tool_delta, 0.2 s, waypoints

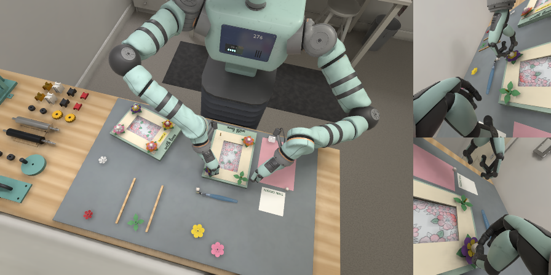R 51 857 324, 1 100 0, 50 -1 -87, 0, tips 14 32 90, 16 43 91, 6 36 62. L 220 811 282, 0 100 0, 80 0 60, 20, tips 13 -17 91, 14 -62 91, 5 -37 63. Base. Camera 911, 3 88 47, 100 -4 0

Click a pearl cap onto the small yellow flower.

R500499508500500500501t500503500i499499500m500500500 L500500500500500500501t500500500i500500500m500500500 B500500500
